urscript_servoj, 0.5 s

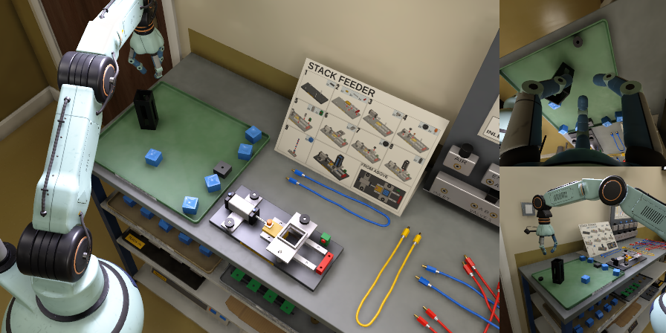R joints -26 47 50 -2 78 78, 591 281 1073, 0 0 -100, 62 -78 0, 37, tips 0 -26 147, 23 13 147, -23 13 146. Torso joints 310. Base. Camera -181 -621 2104, 49 35 -80, 57 -82 -1
servoj([-0.4465, 0.8272, 0.8698, -0.0378, 1.3608, 1.3538])
rq_move(188)
set_thumb([0.000, -0.026, 0.147])
set_index([0.023, 0.013, 0.147])
set_middle([-0.023, 0.013, 0.146])
set_torso([0.310])
set_base([0.000, 0.000, 0.0000])

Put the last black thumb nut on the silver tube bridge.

servoj([-0.4986, 1.0333, 0.7530, -0.0440, 1.2664, 1.0063])
rq_move(189)
set_thumb([0.000, -0.026, 0.146])
set_middle([-0.023, 0.014, 0.146])
